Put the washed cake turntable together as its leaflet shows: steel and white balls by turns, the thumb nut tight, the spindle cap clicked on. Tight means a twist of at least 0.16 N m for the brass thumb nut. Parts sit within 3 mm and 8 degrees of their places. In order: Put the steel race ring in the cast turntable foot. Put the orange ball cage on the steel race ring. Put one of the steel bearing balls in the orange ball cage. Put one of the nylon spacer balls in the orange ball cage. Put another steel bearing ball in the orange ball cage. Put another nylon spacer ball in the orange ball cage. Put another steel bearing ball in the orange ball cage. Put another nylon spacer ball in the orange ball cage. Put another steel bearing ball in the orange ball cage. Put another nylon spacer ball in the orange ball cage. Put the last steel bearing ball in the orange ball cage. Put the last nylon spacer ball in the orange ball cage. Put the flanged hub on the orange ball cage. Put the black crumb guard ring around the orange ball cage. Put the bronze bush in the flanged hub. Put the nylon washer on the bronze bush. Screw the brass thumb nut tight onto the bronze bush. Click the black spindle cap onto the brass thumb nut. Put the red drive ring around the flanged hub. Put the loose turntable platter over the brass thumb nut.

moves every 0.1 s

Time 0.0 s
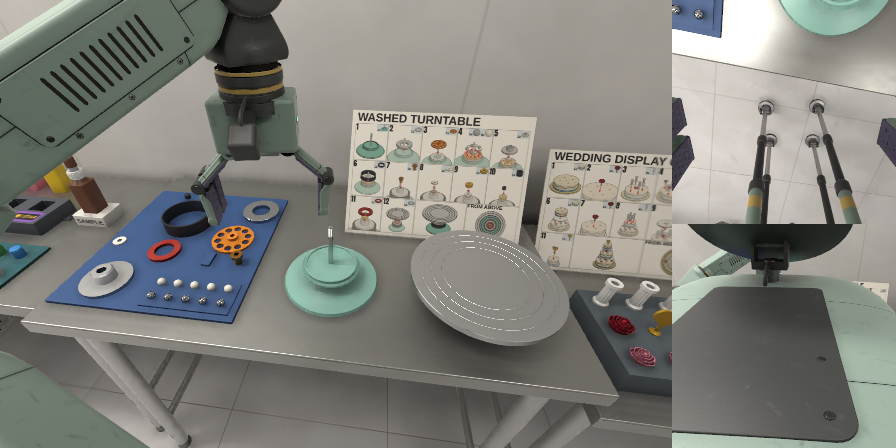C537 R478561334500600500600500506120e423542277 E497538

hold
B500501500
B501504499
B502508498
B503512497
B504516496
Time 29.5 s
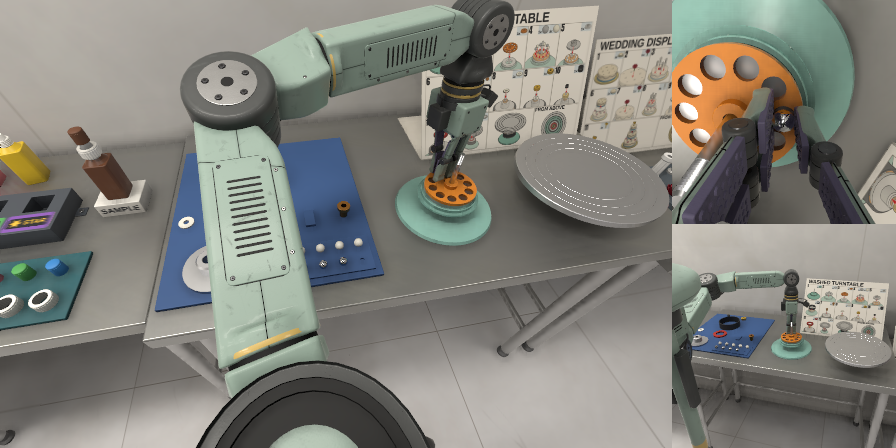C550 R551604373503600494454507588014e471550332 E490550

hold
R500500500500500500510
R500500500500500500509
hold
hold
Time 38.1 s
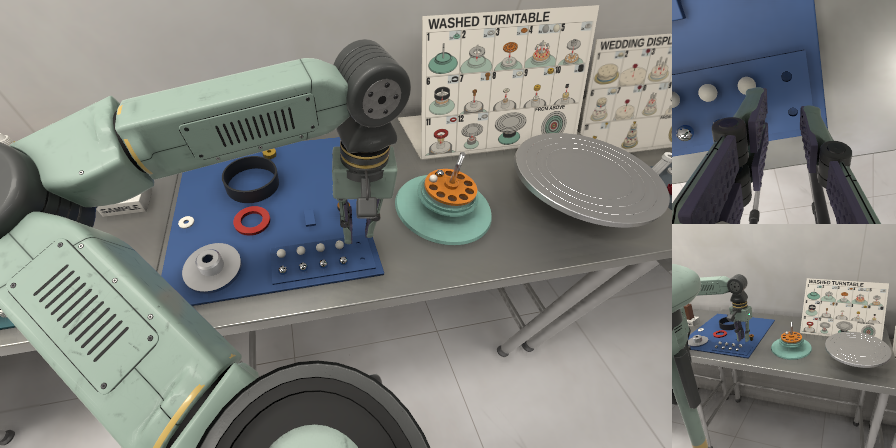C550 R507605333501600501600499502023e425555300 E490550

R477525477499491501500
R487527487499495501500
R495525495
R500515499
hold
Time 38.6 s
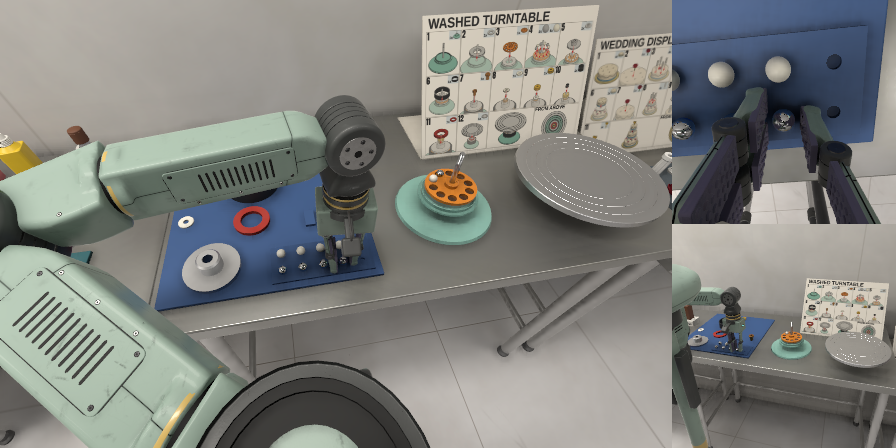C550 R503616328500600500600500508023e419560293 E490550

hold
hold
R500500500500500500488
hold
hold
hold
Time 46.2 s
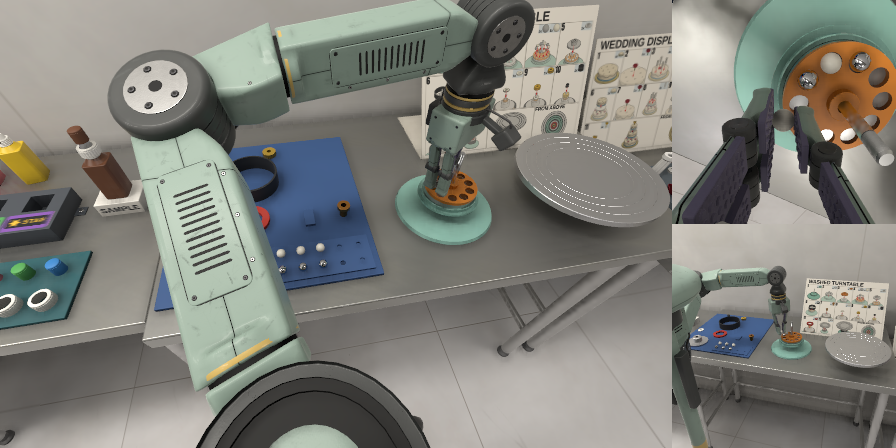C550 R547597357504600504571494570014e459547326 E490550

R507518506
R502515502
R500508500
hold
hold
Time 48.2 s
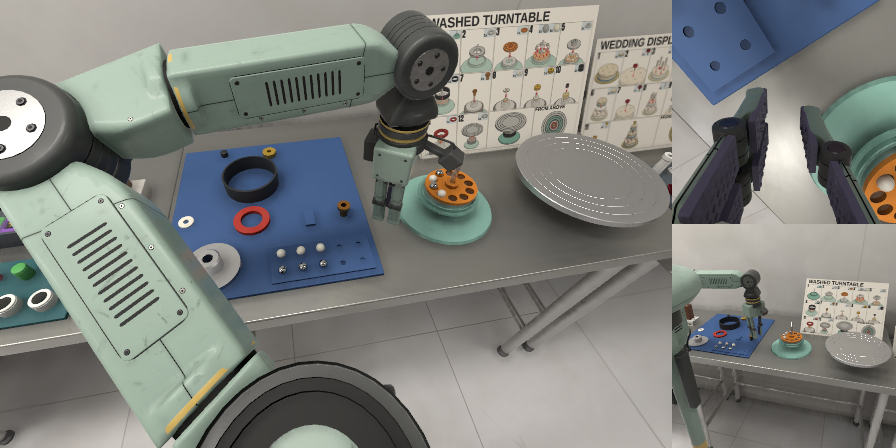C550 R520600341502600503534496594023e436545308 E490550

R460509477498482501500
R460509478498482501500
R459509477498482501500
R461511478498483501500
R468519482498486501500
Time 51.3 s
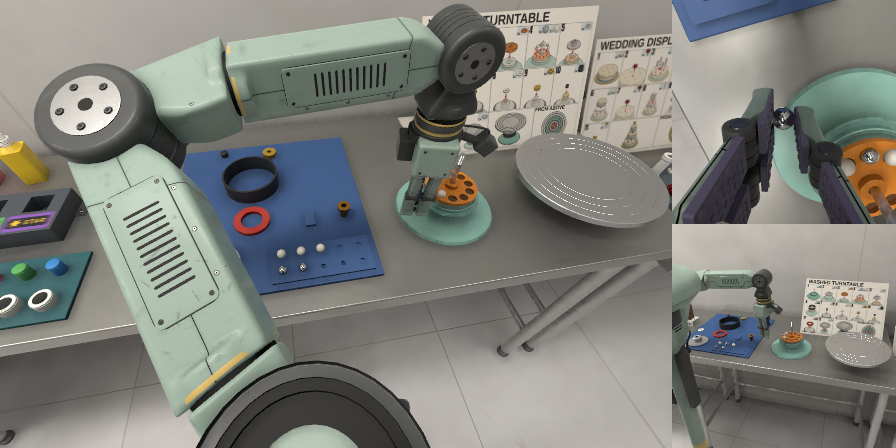C550 R536598346500600504509496600014e449547320 E490550

R545493521502504499500
R540498519502504500500
R528507516502503500500
R516515512
R505518507501501499500
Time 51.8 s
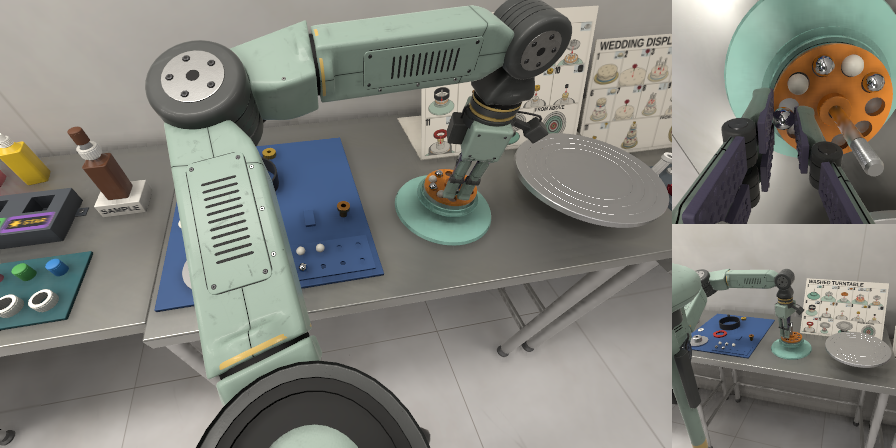C550 R553598354500600506515494599014e466547329 E490550

R501515502
R500508500
hold
R499500500
hold
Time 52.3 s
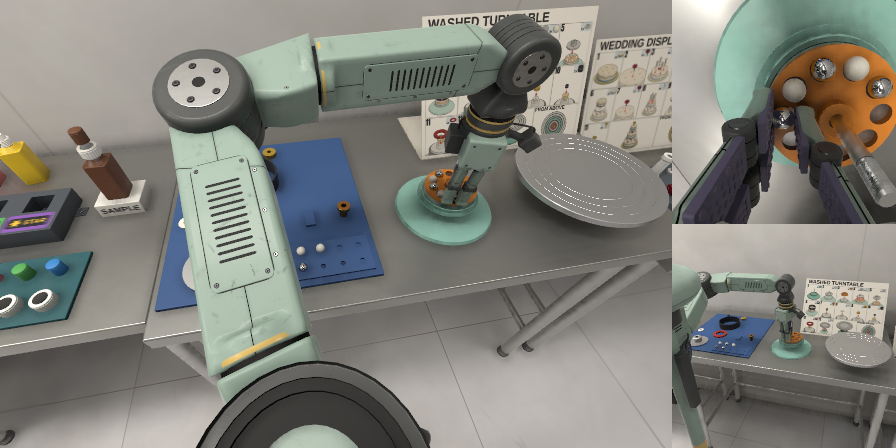C550 R554603356501600507515493599014e466549329 E490550

R500500500500500500510
R500500500500500500509
hold
hold
R500499500
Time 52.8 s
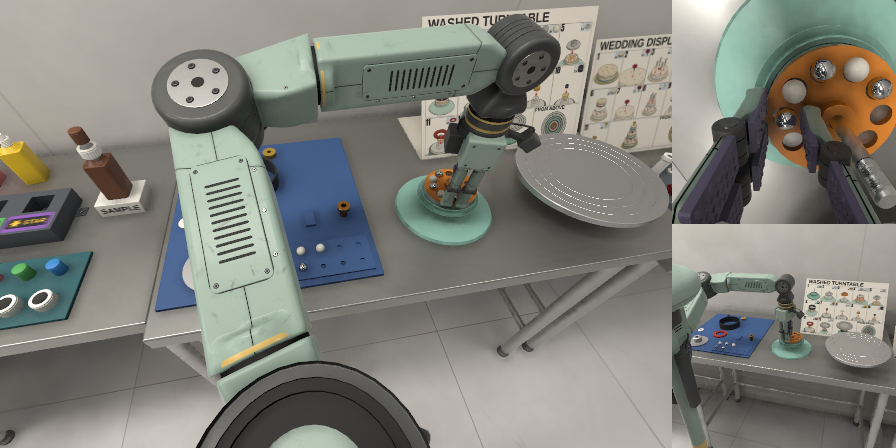C550 R554603356501600507515493599023e466549329 E490550

R500490498
R498482496
R490482493
R481488490
R468496488499500500500
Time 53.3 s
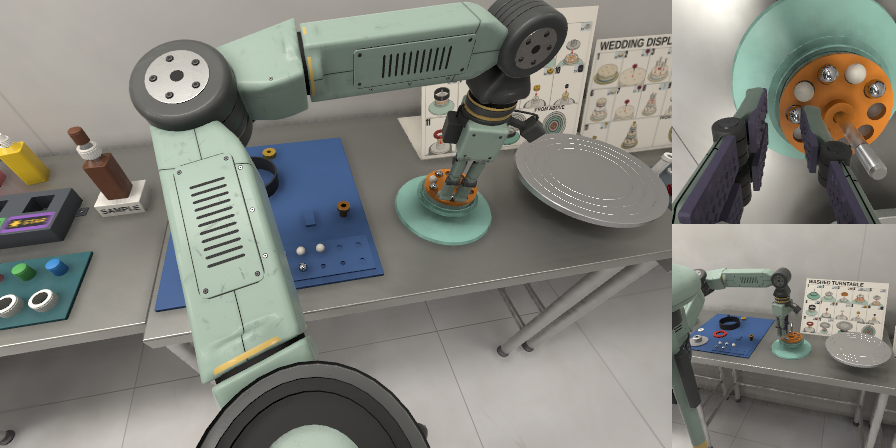C550 R550597353501600507515493599023e462545326 E490550

R458502487498500500500
R453506487
R451509486498500501500
R450510486497500501500
R451509486
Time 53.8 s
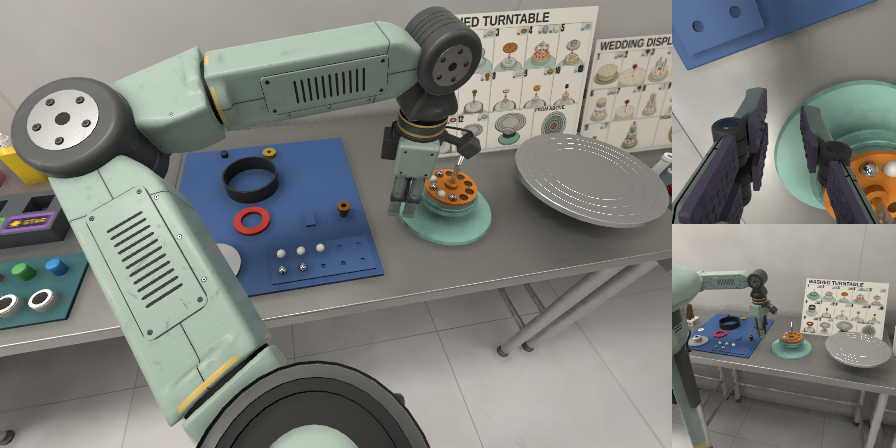C550 R528599346501600505515495599023e440550314 E490550

R452509486498500501500
R452510487498500501500
R452510487498500501500
R453511487498499501500
R464518490498500501500
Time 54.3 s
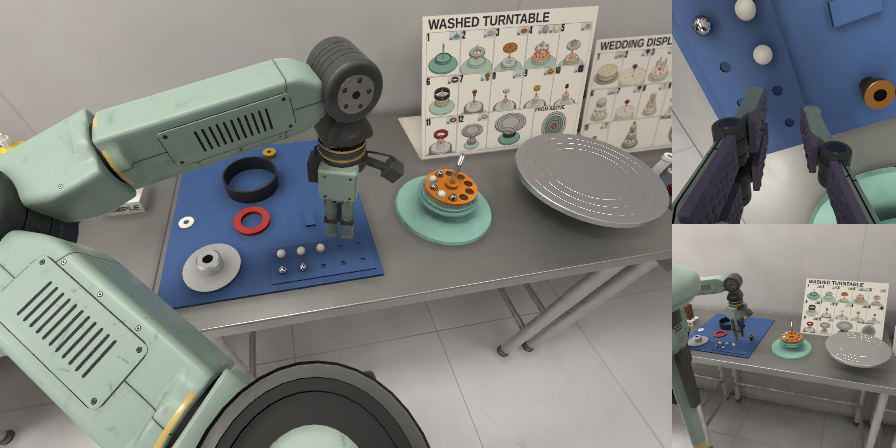C550 R499605338501600502515498599023e421558294 E490550

R475526493
R487526496
R495522498
R500513500
R500504500
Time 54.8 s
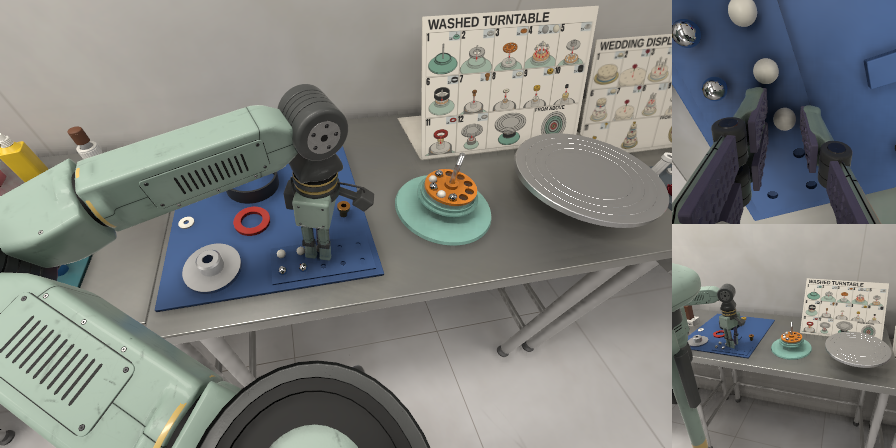C550 R492617335500600500515500599023e416565288 E490550

hold
hold
R500500500500500500487
hold
hold
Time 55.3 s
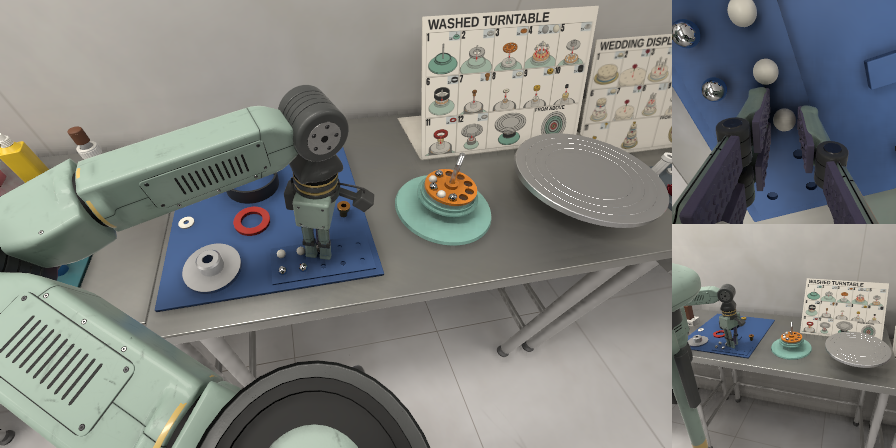C550 R492617335500600500515500599016e416565288 E490550

hold
hold
hold
R500498500500499500496
R501487501
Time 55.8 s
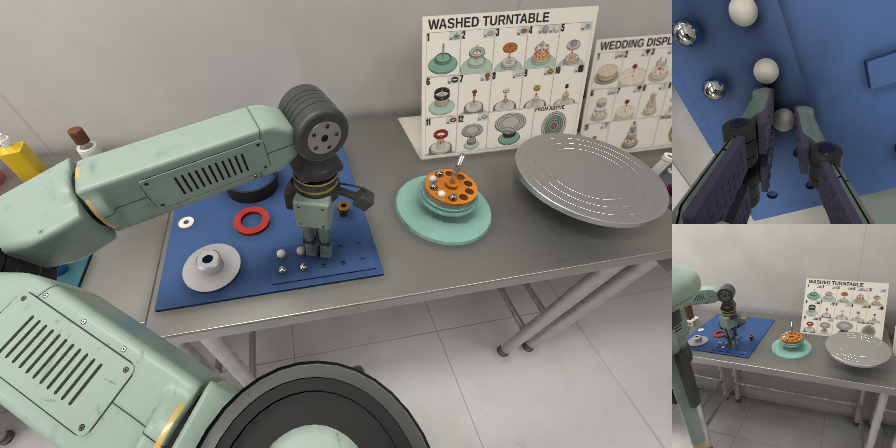C550 R492616335500600500515500599014e416565288 E490550

R503476501
R514474503500497500500
R526479506500493500500
R539485509501490500500
R548489510501488500500
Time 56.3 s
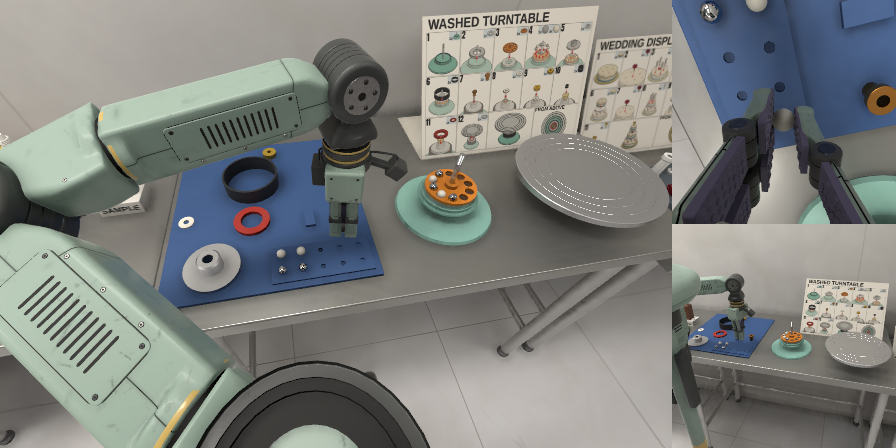C550 R505604338499600501503499600014e423555297 E490550

R552490511502487500500
R552491512502487500500
R552491512502487500500e541486534
R551491511502487499500e542500536
R552491511502487499500e545500533
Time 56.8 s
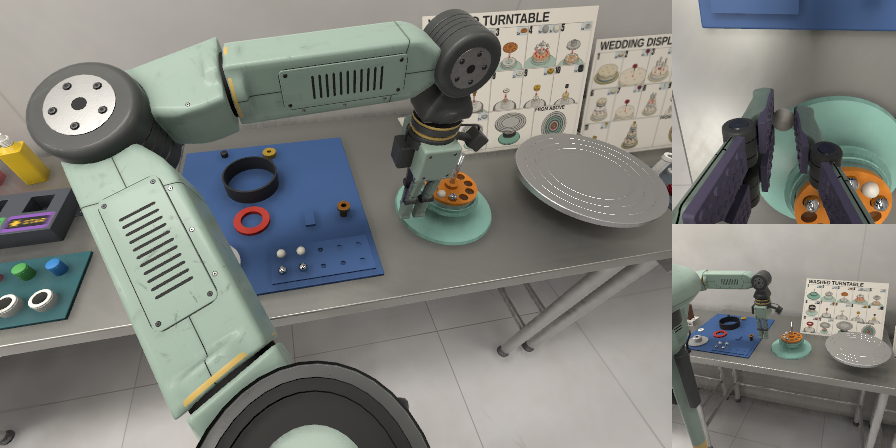C550 R531600344498600503481497598014e446547317 E490550

R551492511502487500500e547492526
R551492511502487500500e548496524
R549494511502487499500e547505523
R542498511502489499500e540504517
R532502512502492500500e532501511
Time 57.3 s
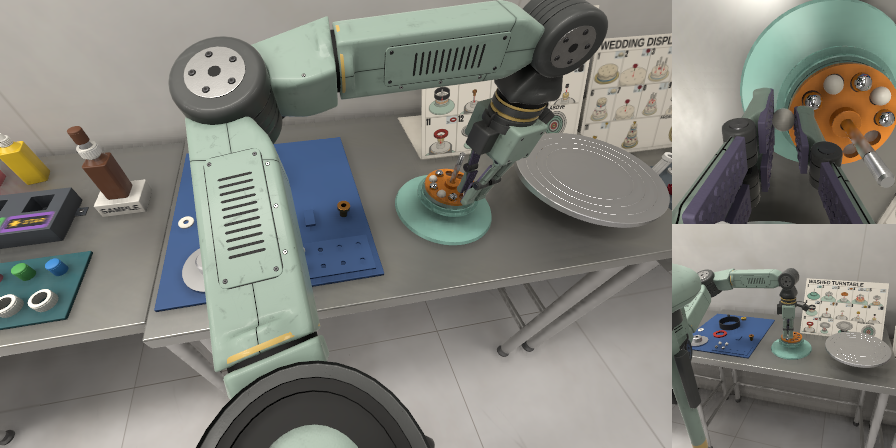C550 R558596350497600505458494591014e471546330 E490550

R513508515502495500500
R499514517
R494516512
R496514506
R499509502
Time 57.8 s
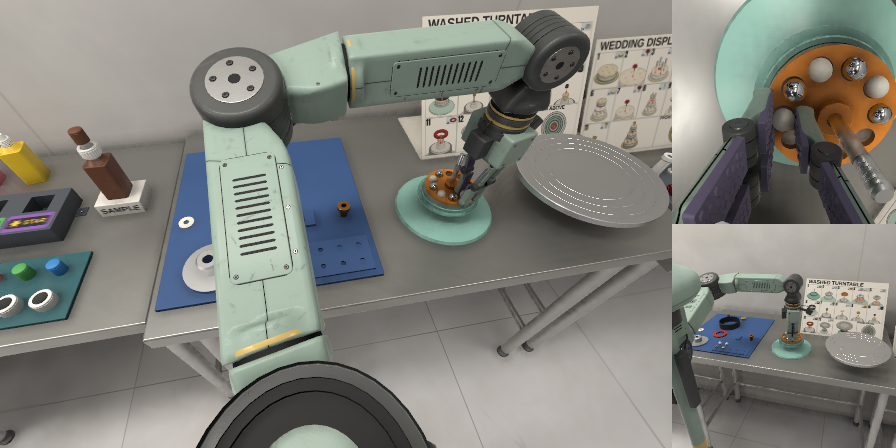C550 R560603357497600506454493588014e474549332 E490550

hold
hold
hold
R500500500500500500510
R500500500500500500509
hold
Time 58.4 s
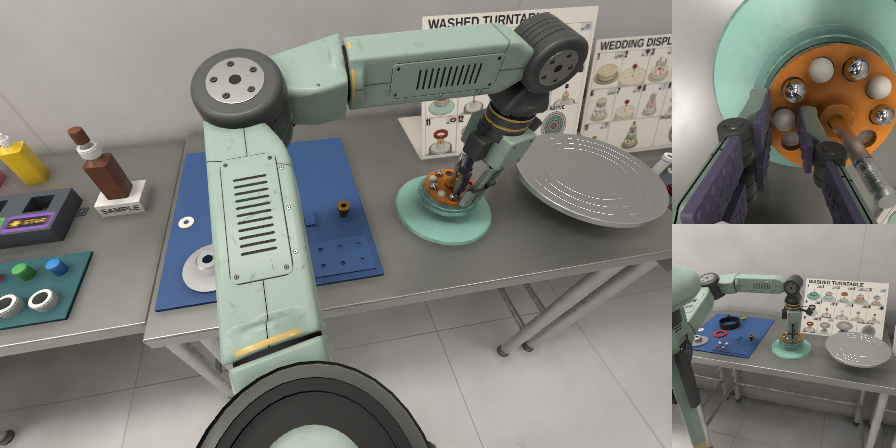C550 R560603357497600506454493588021e474549332 E490550

hold
R500496498
R502488496
R502483491
R501483485
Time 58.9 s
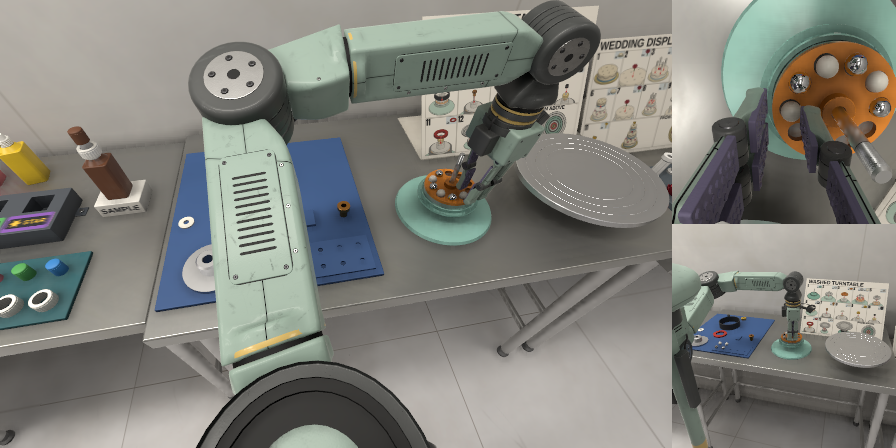C550 R561599355497600506454493588023e475547332 E490550

R491489484499499500500
R477495485499497499500
R463501486499496499500
R456504485499496499500
R452506484498496500500
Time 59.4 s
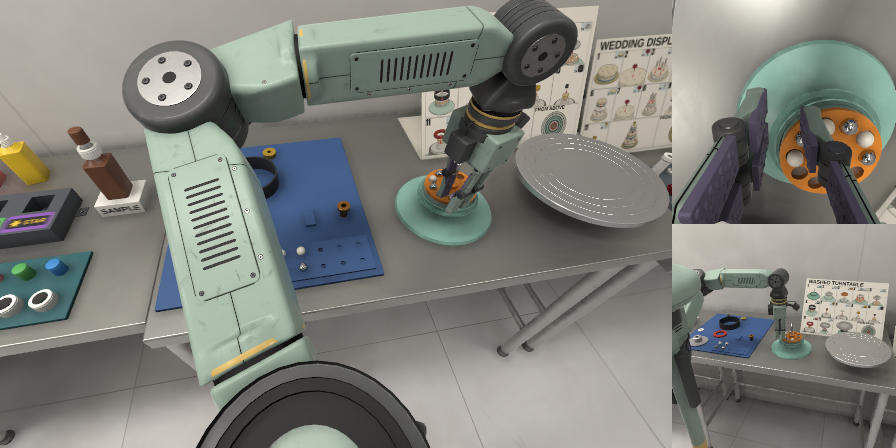C550 R549597347498600506450494586023e459546325 E490550

R452507484498496500500
R452507484498496500500
R451508483498496500500
R451508483498496500500e457515468
R452507484498496500500e460517466
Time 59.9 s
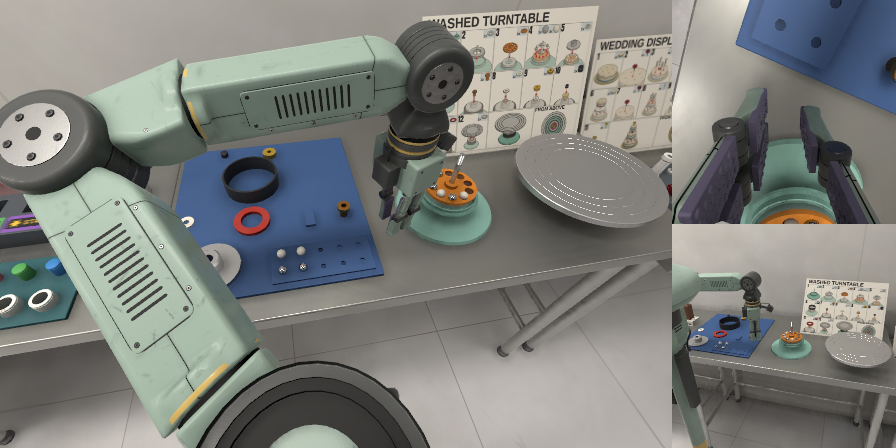C550 R520601337499600503443497582023e435551310 E490550

R451507484498496500500
R452507484499496500500
R452508484499496500500
R453507485498496500500e472503448
R458512486498496500500e478499449
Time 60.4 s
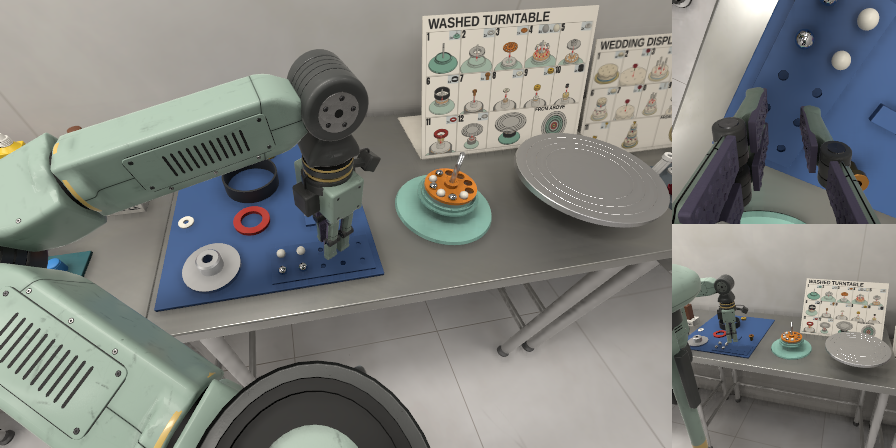C550 R494605328500600501437499578023e416558285 E490550

R469521489499497500500
R480526493499498500500
R491525498
R498517500
R500508500
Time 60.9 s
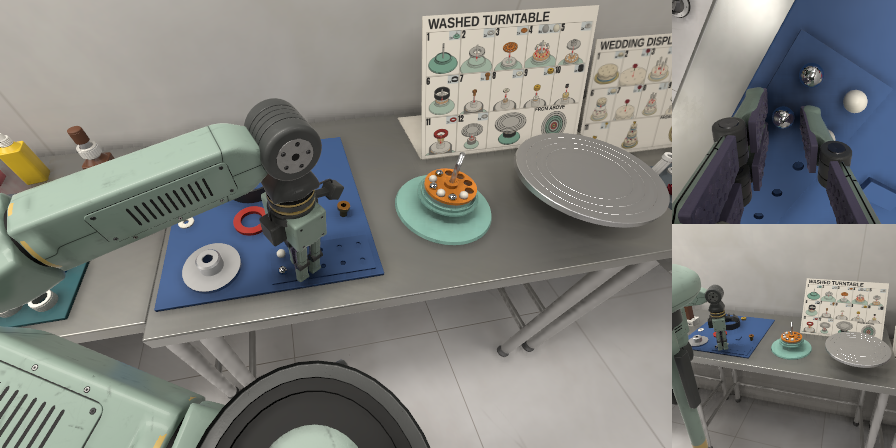C550 R485616325500600500434500575023e411564274 E490550

hold
hold
hold
R500499500500500500488
hold
hold
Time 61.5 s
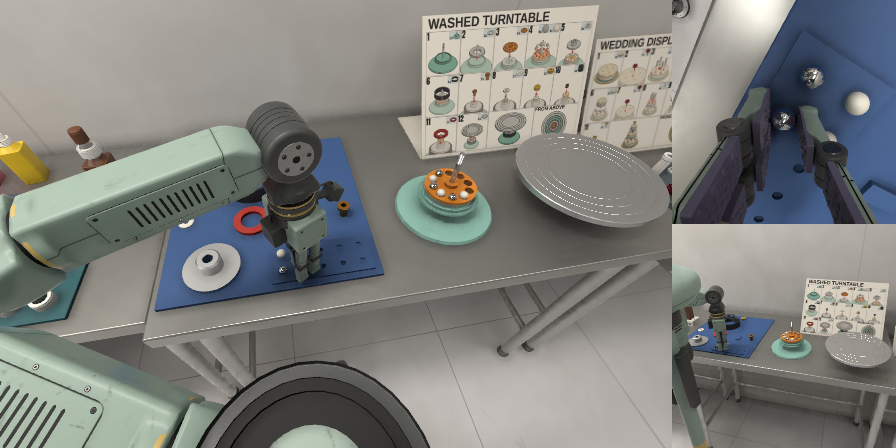C550 R485616325500600500434500576016e411564274 E490550

hold
hold
hold
R501493500500500500496
R501481501500500500505
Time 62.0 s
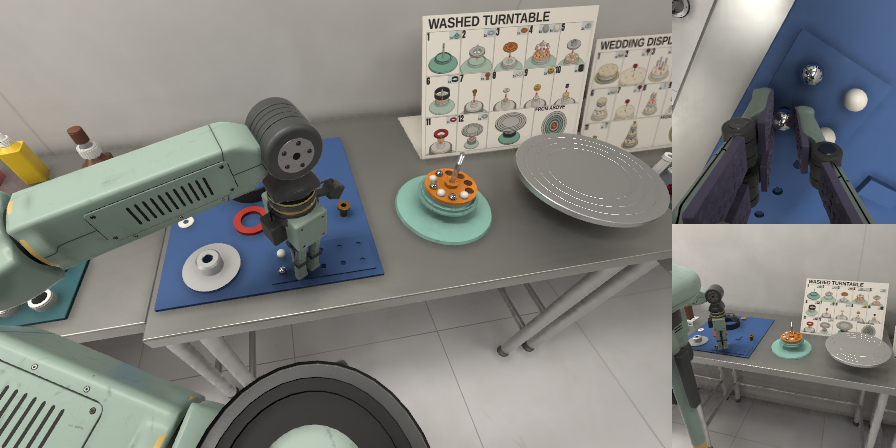C550 R485614325500600500434500576014e411564274 E490550

R507474503500499500500
R517472507500498501500
R529475513500496501500
R539478517501494501500
R544480519501494501500
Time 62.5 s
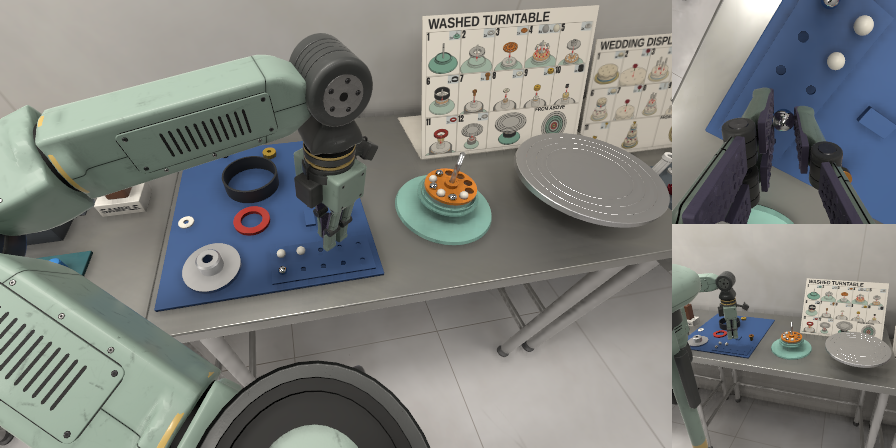C550 R499600331498600501429498571014e419551287 E490550

R545481519501494500500
R545481520501494500500e534487542
R545481520501494500500e537495544
R545482519501494500500e539491537
R545481519501493501500e542492535
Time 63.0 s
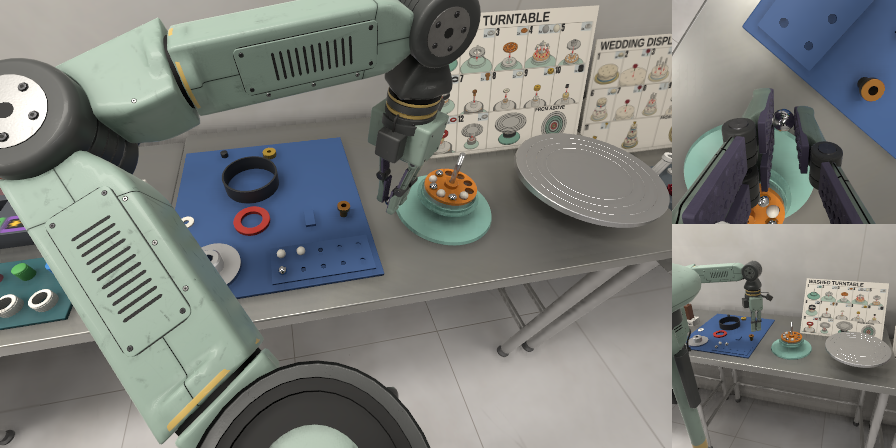C550 R524590342497600501421497562014e439543309 E490550

R546480520502493501500e545496534
R545482520502494500500e545493527
R546483520501494500500
R547485520501494501500
R546490520502494501500
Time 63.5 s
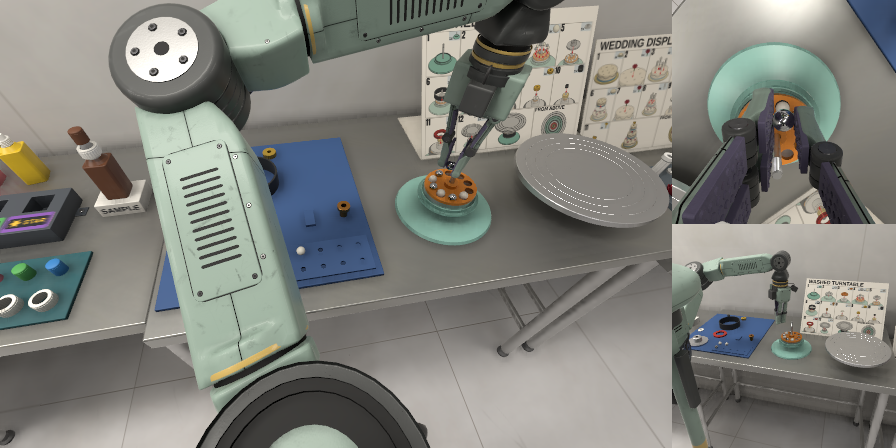C550 R549581353494600501415494552014e465538324 E490550

R547494520502493500500
R540503518502494500500
R529514514502496500500
R516525509
R504531505
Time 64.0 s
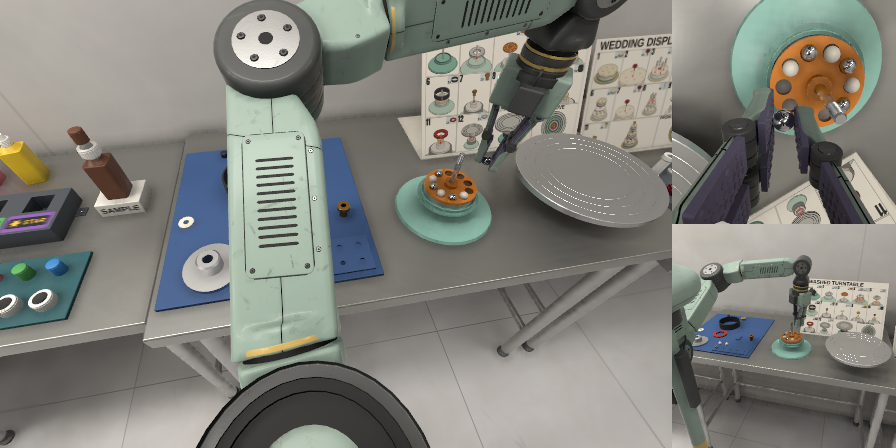C550 R565587360493600503411493545014e484538329 E490550

R498534503
R497535502500499500500
R498531501
R499523500
R499515499
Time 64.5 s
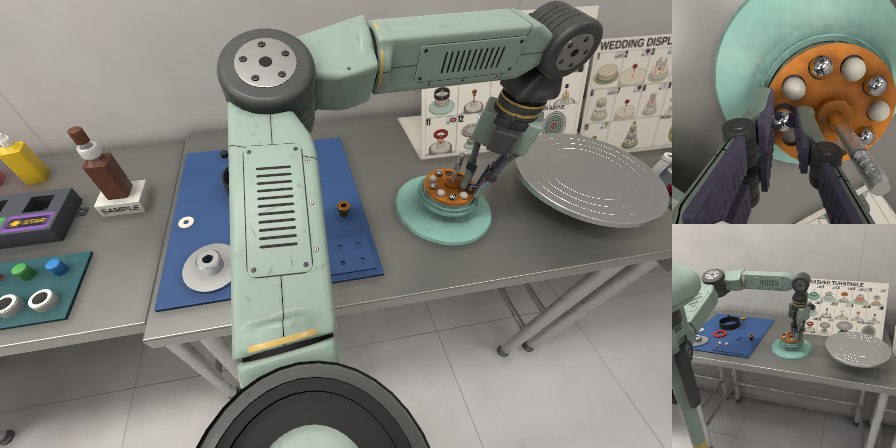C550 R564603361493600503411493544014e482545332 E490550

hold
hold
hold
hold
R500500501500500500510
R500500500500500500509
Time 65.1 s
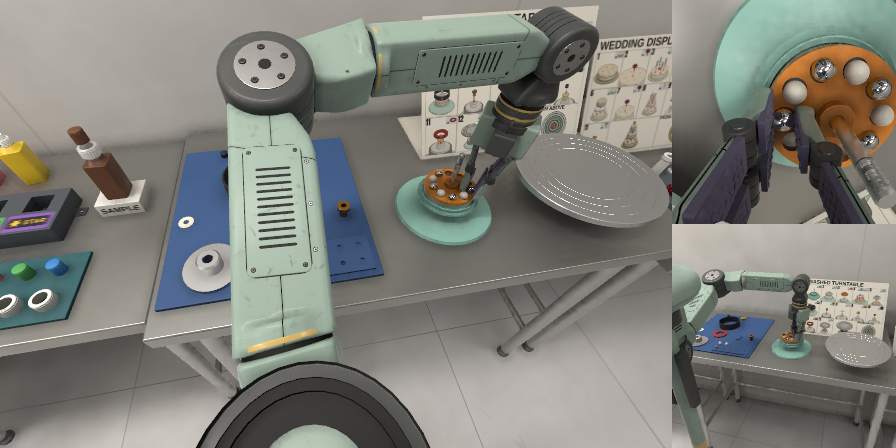C550 R564603361494600503411493544015e482545333 E490550

hold
R500500500
R500498500
R500487500
R501473500
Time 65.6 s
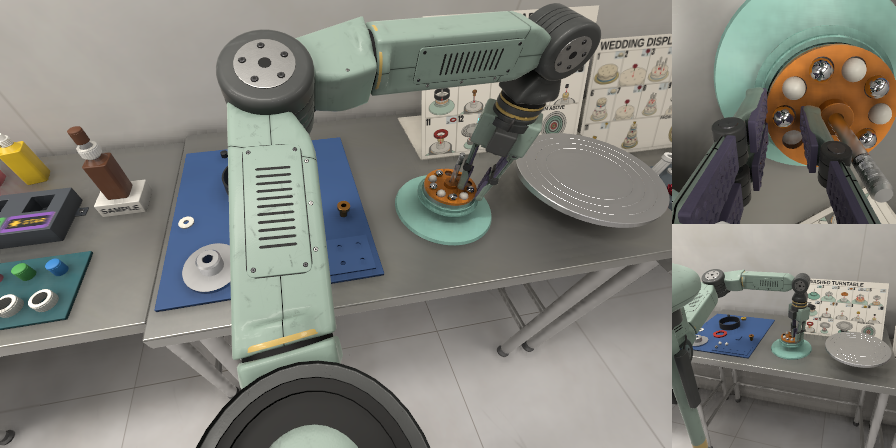C550 R564601361493600503411493544023e482545332 E490550

R502460499
R501455498
R495459496
R485472493e488499497
R470486490499500499500e471510499
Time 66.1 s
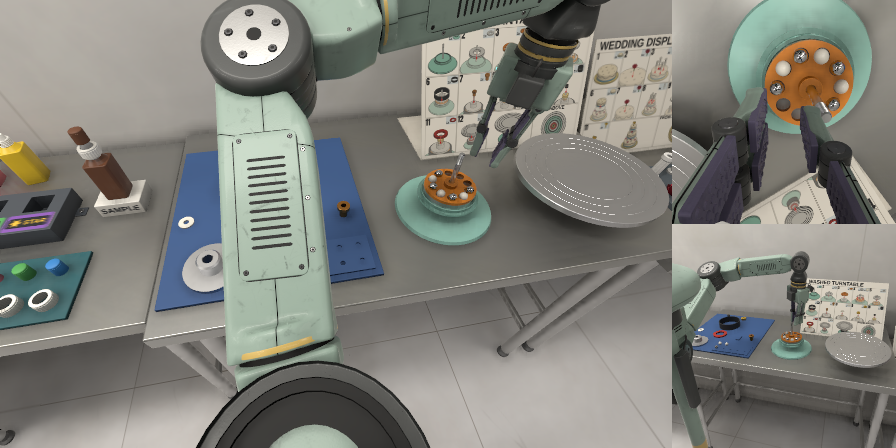C550 R562581359494600503411493544023e481538329 E490550

R458498488e457510494
R452506486499500499500e451508488
R450511484e448510484
R451516484499500499500
R452519485
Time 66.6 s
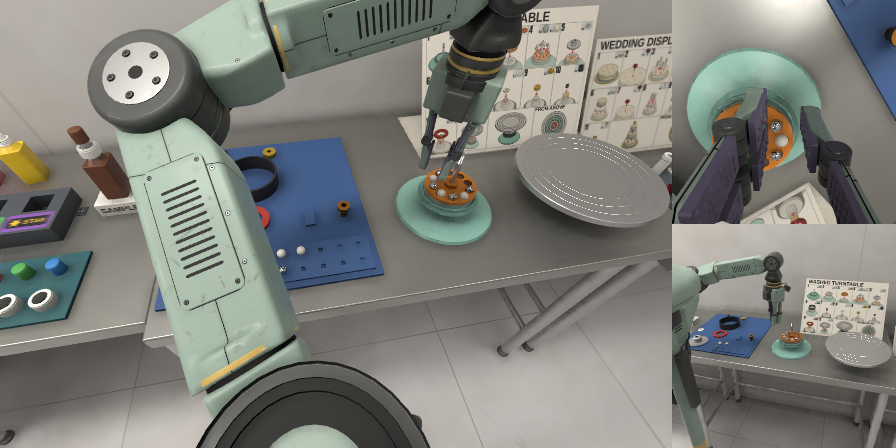C550 R537583351497600503411496545023e456543322 E490550

R451520485e453509473
R452520485498500500500e456510471
R452520485498500499500
R452520485
R452520485
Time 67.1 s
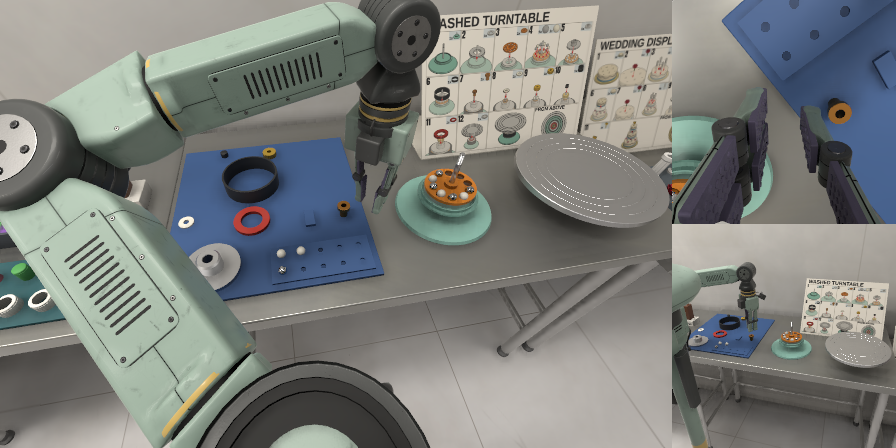C550 R511594343498600502411498545023e431551306 E490550

R452520485499500499500e464517459
R453520485e467516456
R455521486e473509454
R464525488499500500500e480504459
R473530491e486508470
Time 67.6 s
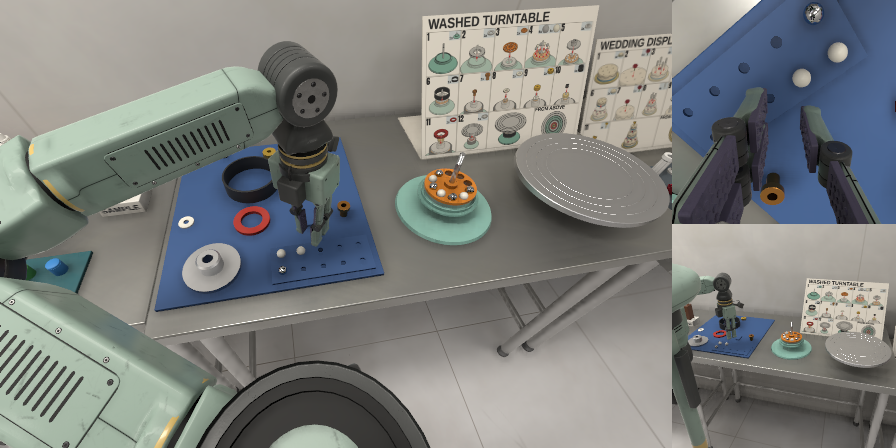C550 R487606335500600501411500545023e415558282 E490550

R486529496499500500500
R495524499
R499514499
R500504500
R500500500
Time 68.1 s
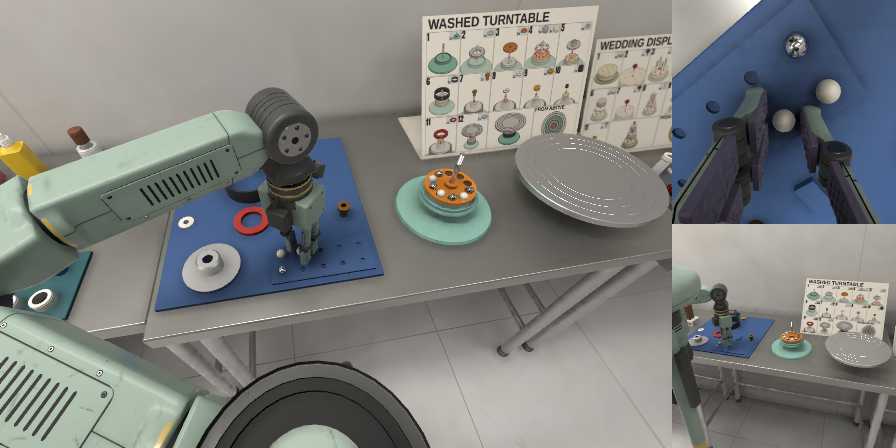C550 R483617334500600500411500545023e412563278 E490550

hold
R500500500500500500487
hold
hold
hold
hold
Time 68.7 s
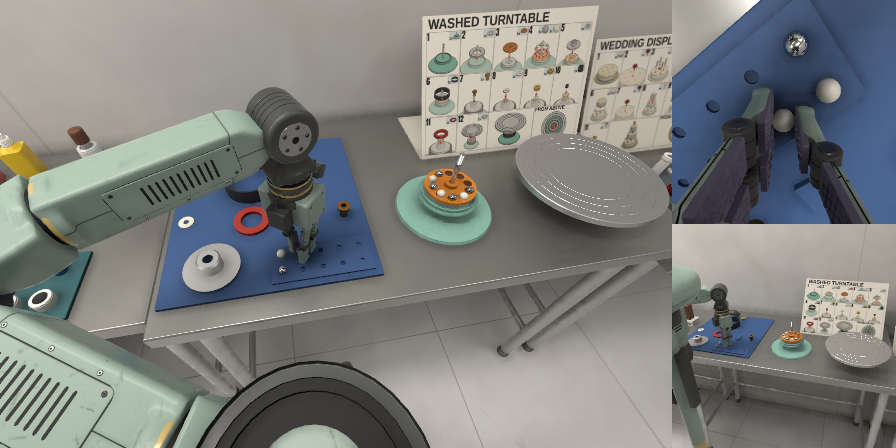C550 R483617334500600500411500545014e412563278 E490550

hold
R500498500
R501487500
R503475501500499500500
R513471505500497500500
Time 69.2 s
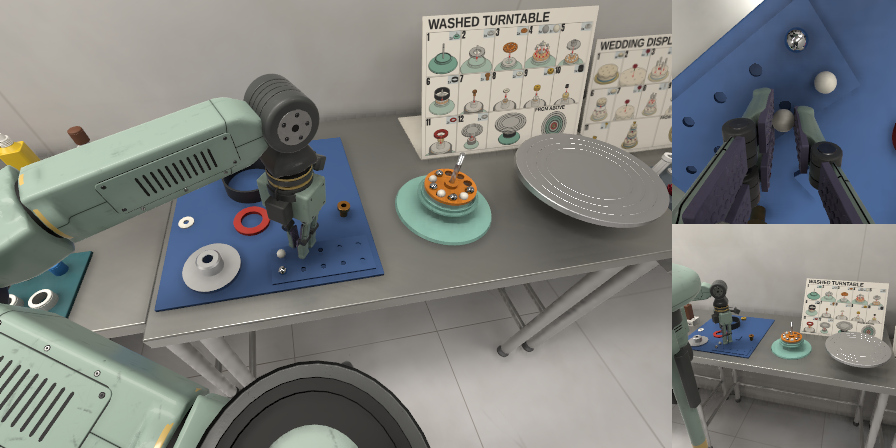C550 R483613334500600500410500545014e413560278 E490550

R524474510500495501500
R535478514500493501500
R543479517500491501500
R547480518500490501500
R548481518500490501500e537479539
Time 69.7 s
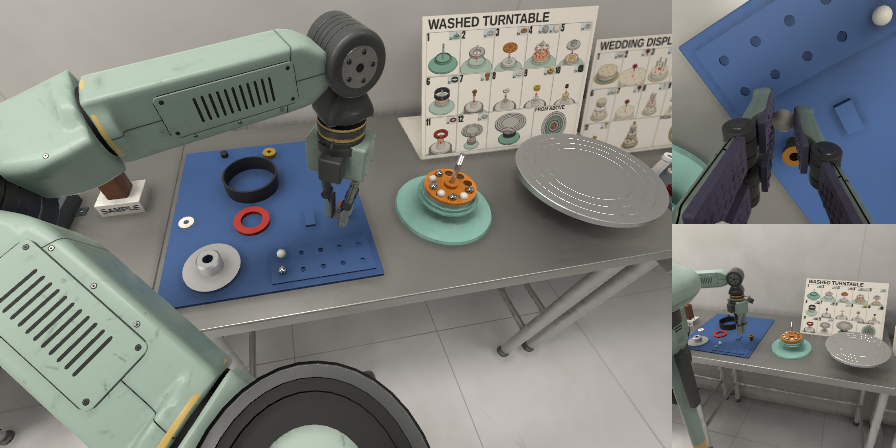C550 R503598342498600499405498531014e427546297 E490550

R547481518501490500500e537493541
R546481518501490500500e538495538
R547481519501490501500e542490534
R546482518501490501500e544496533
R546482518501490501500e545497529
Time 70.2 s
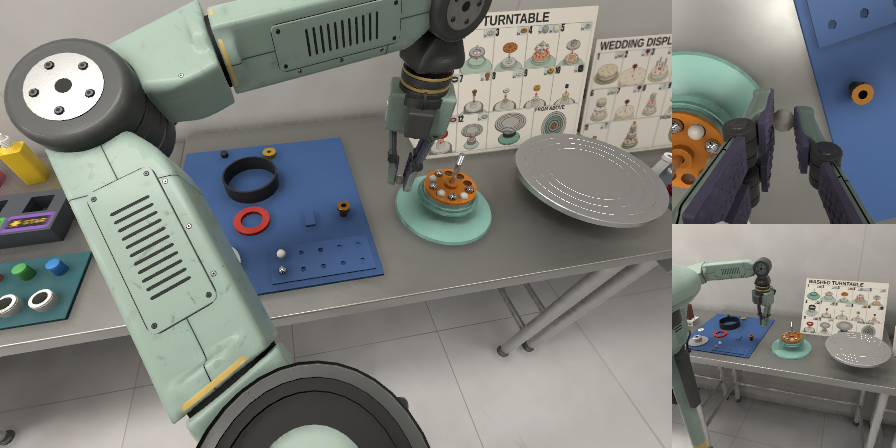C550 R529588352496600499401496512014e449542317 E490550

R545482518501490501500e547491523
R546484518501490501500
R549487519501490501500
R548492519501490501500
R545497518501490500500
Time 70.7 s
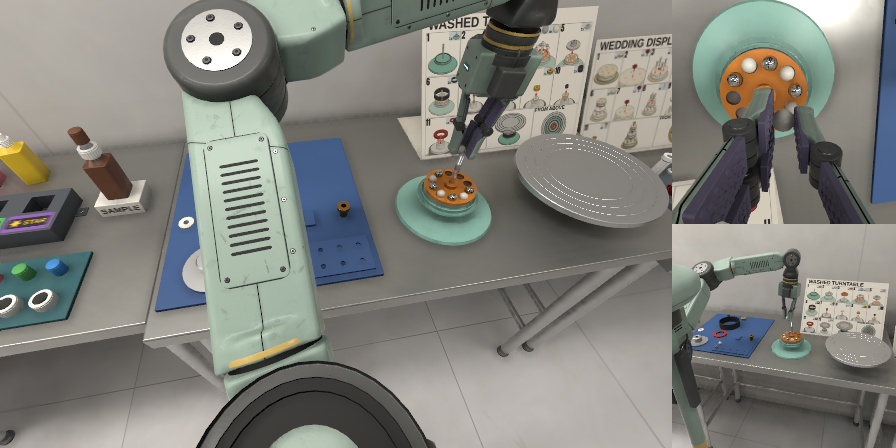C550 R555580362493600498401493493014e478537328 E490550

R535508514502492500500
R524519510502494500500
R510528506
R501533502
R497536501
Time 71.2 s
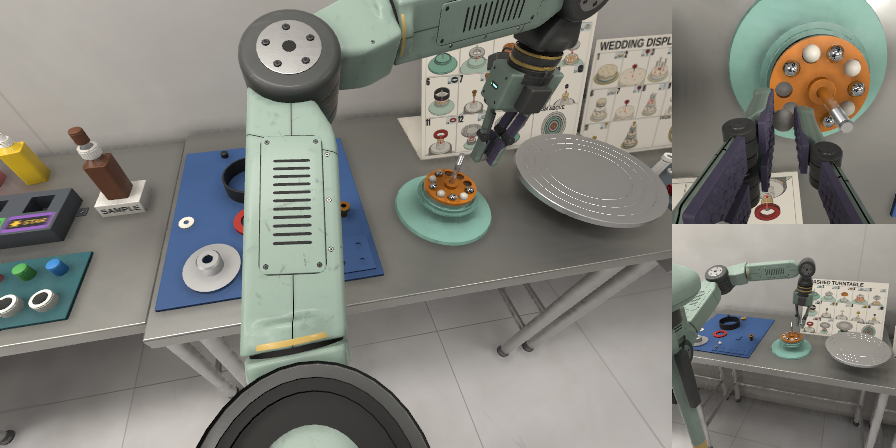C550 R566589367493600499402493484014e488541332 E490550

R497534500
R498527500
R499520499
R499509500
R499503500
